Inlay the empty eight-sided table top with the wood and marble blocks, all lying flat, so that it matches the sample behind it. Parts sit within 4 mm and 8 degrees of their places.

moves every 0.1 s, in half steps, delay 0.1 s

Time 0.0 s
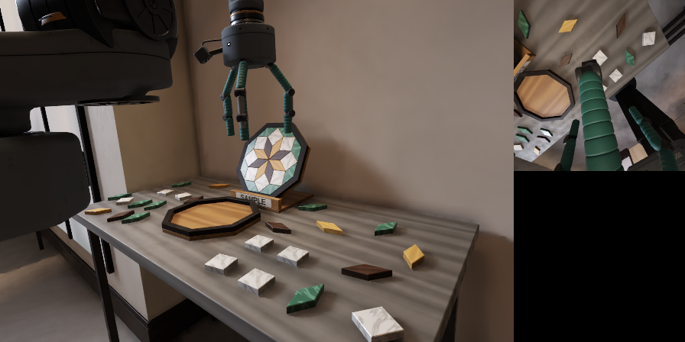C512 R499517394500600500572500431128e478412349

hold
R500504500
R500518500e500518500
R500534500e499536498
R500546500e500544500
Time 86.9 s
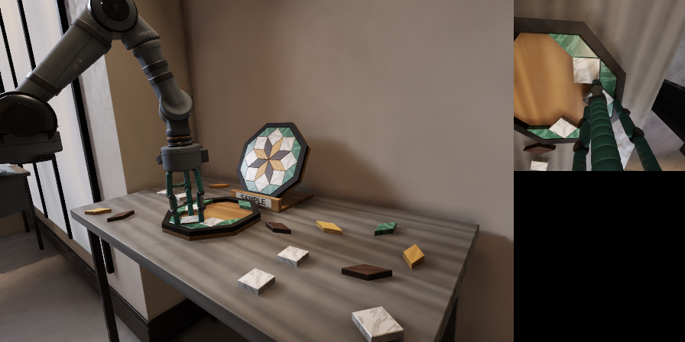C512 R449573438500600501513501401058e425447421

R500500500500500500508
hold
hold
hold
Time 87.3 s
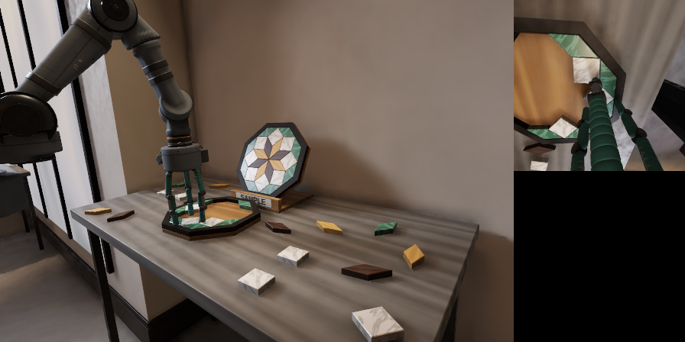C512 R449573438500600501513501401066e425447421

hold
R505488491500502500505
R512476479
R527476458500504500500
R538482440498508501500
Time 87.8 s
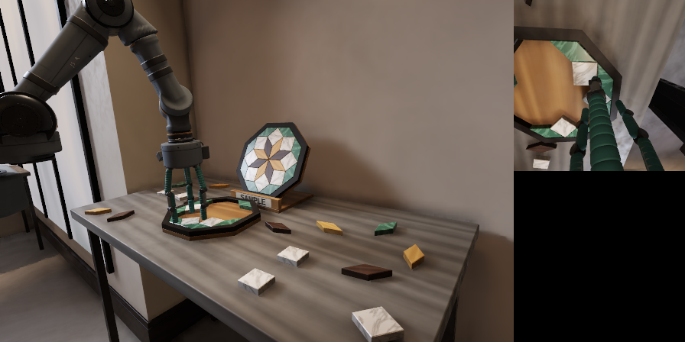C512 R452569433500600501511501401071e425445417

R549486427498510501500
R554488418500510500500
R555492416500510500500
R554496414500510500500
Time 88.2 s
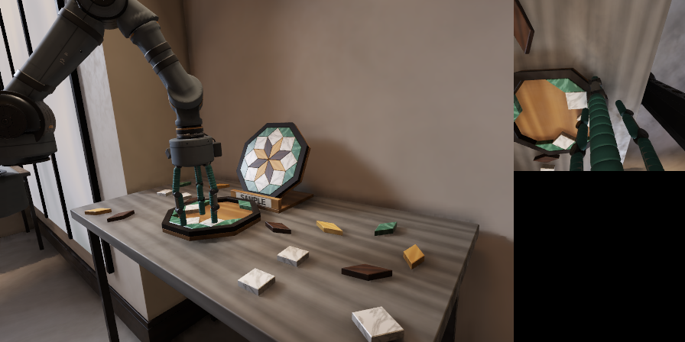C512 R463566416500600501504501400071e430445404

R555498416499510498500
R557498415499510498500
R557500415497510499500
R556502413498510501500
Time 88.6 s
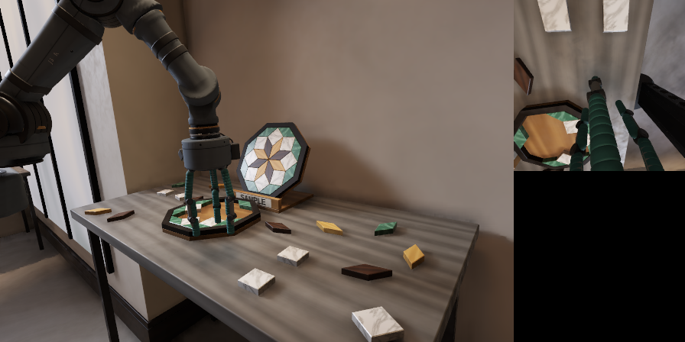C512 R475566398500600500496500400071e435449392

R555504416500510500500
R553504417499510498500
R551506422499510498500
R546510429499510498500
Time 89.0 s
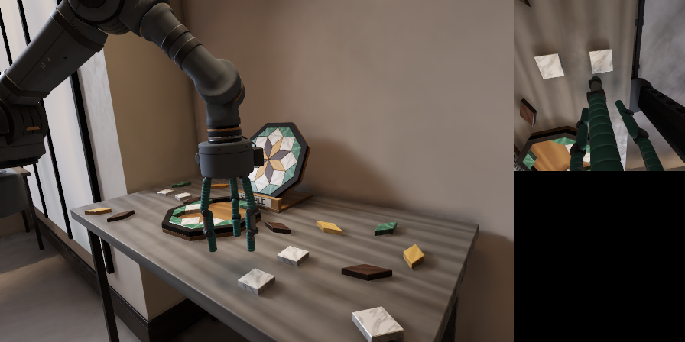C512 R487567380499600501488500401071e442456381

R538514441499508498500
R528516457499508498500
R516514477499508498500
R507512492
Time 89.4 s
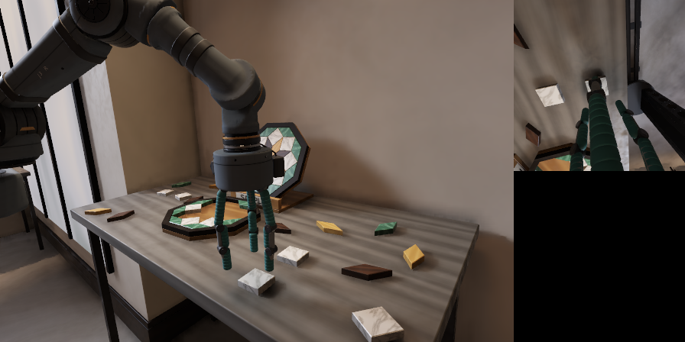C512 R493570370499600501482500402071e446463375

R504508498
hold
hold
hold
hold
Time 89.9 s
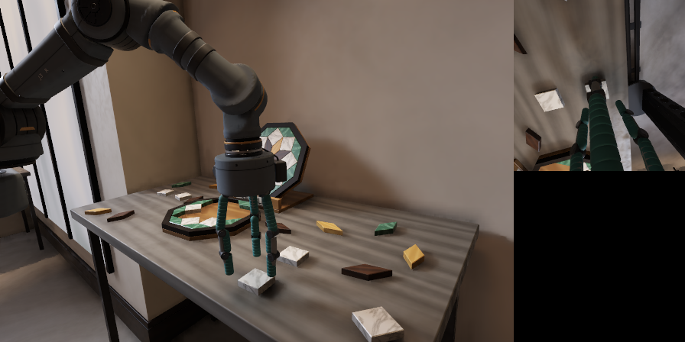C512 R494571370500600500482500402071e446463375

R502512504
R503524505499500498500
R502528504
R501522502
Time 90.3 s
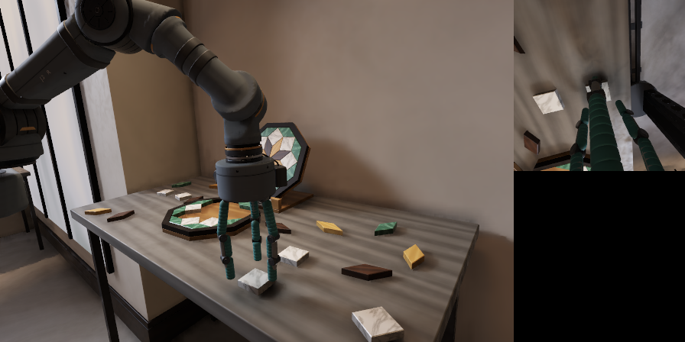C512 R494575370500600500482500402071e447465376

R500512500
hold
hold
R500500500500500500484
R500502500
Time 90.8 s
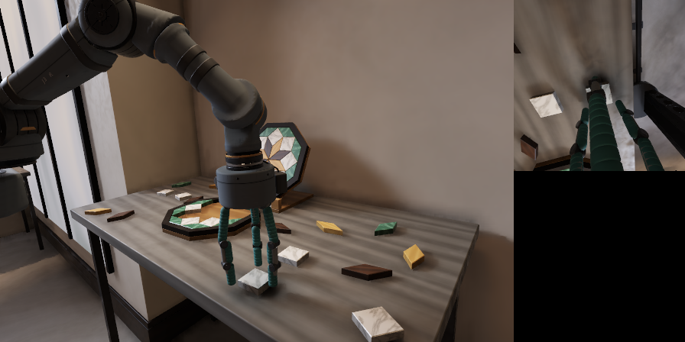C512 R494577371500600500482500402071e448466376

hold
hold
hold
hold
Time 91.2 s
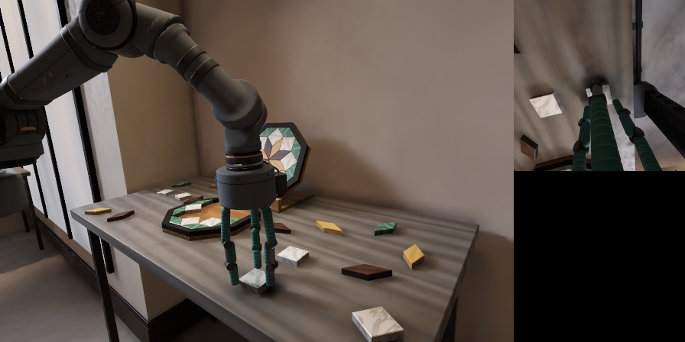C512 R494577371500600500482500402059e448466376

R500500500500500500495
hold
hold
R497484508
R493470519
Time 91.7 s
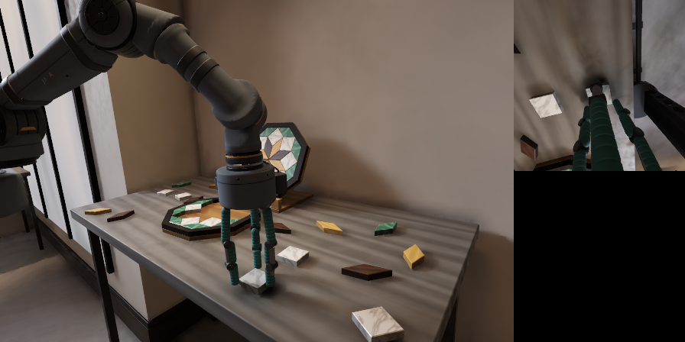C512 R494577371500600500482500402058e447465376

R483464544
R472466567
R461472585498498501500
R454480593
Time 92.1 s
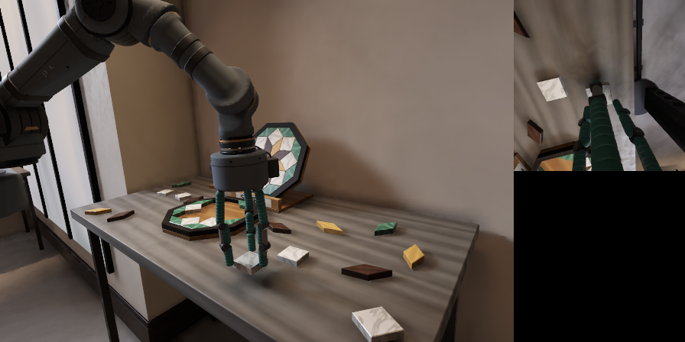C512 R490570382501600500482500402058e442457385

R449486598501498502500e472470553
R447488597
R443492594501498502500
R441494595
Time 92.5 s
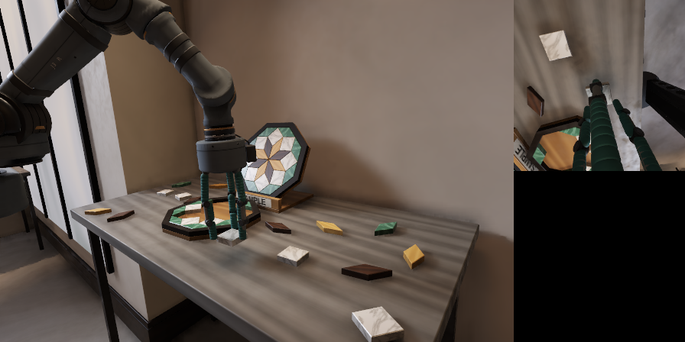C512 R478566402501600499483500401058e436450398

R441496593501498502500
R440496591
R440498591501498502500
R438500592
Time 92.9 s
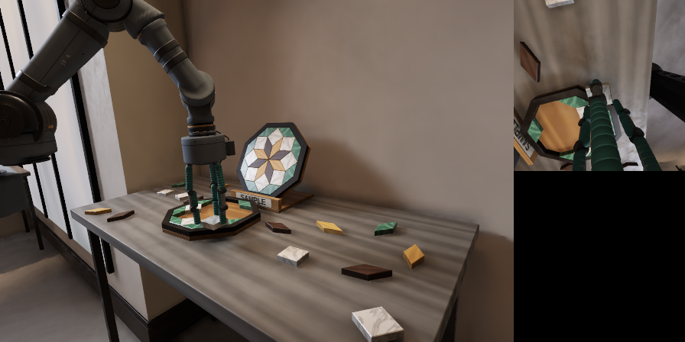C512 R465566423501600499484500401058e429446411

R435500591501498502500
R435502587
R435502578501498502500
R441504571
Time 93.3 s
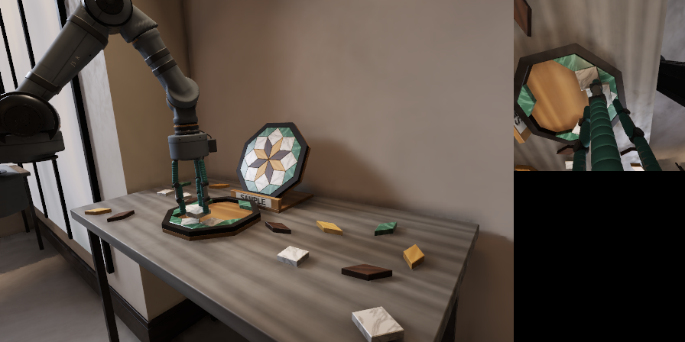C512 R451566442500600499485499401058e421444424

R449508556501498502500
R459510540
R474510524
R487508511500498500500
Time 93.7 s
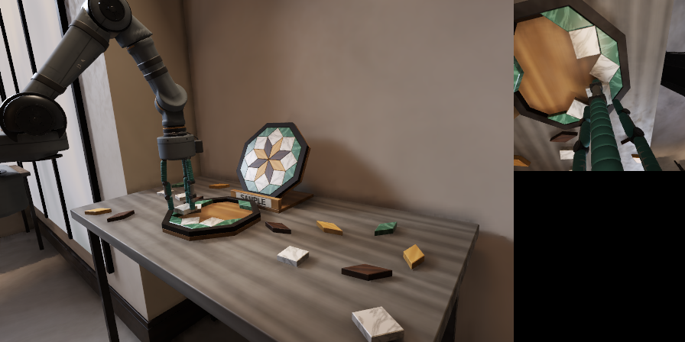C512 R441568453500600499487499401058e417444432

R495506503
hold
hold
hold
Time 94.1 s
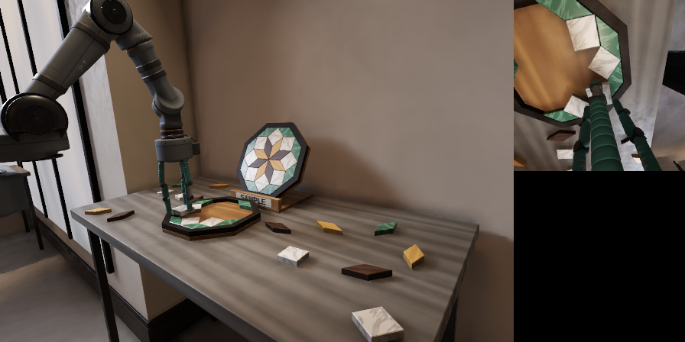C512 R440569454500600499487499401058e417445433

hold
R500502500500498500500
R500506500500496500500
R501510502
R501510502
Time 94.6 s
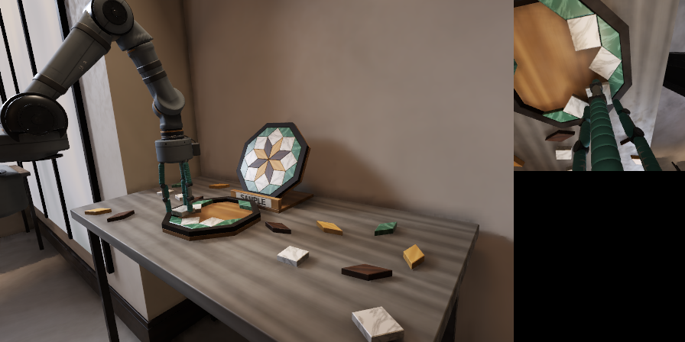C512 R440570454500600499489499401058e418445434

R500510500
R499510498
R497508499
R498506501
